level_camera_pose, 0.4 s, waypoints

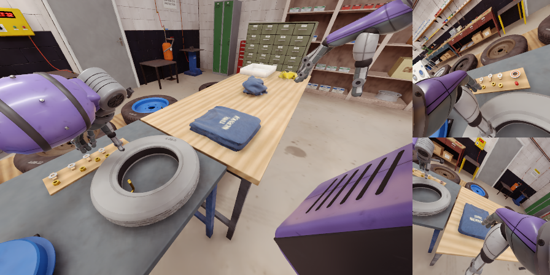R 275 99 326, 0 100 0, -55 0 83, 96, tips 15 -12 123, 21 106 124, 4 106 125, -13 107 122. L -330 303 335, 0 100 -1, 99 -1 -13, 92, tips 15 7 124, 21 -98 126, 4 -101 125, -12 -102 122. Base. Head -34 38. Camera 437, 0 62 78, 100 0 0
R569525332500600500445500583096t500500500i500500500m500500500r500500500 L417576334500600499599499487092t500500500i500500500m500500500r500500500 B500500500 E500500

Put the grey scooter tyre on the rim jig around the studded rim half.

R567545336491599490444503583096 L417576334501600499599499489093t500499501i500498500
